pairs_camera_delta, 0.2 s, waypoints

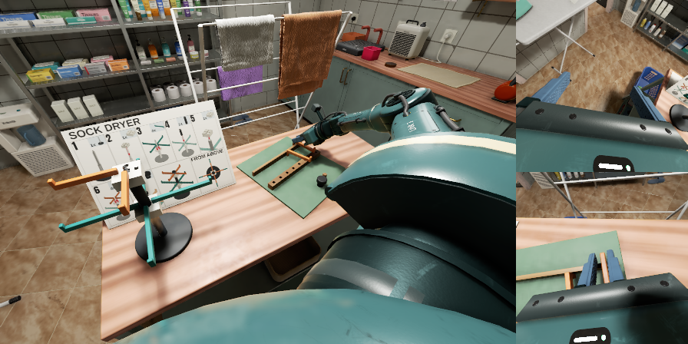R 162 -137 873, -53 10 84, 70 -50 51, 19. L -560 259 56, -62 15 77, 59 -55 59, 110. Base. Head -43 44. Camera 554, 0 -72 -69

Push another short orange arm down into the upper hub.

R: position x=-2 y=+2 z=+4 rotation rx=+0.0 ry=+0.1 rz=+0.0 | L: position x=+0 y=+0 z=+0 | base forward=+0 left=+0 turn_left=+0.0
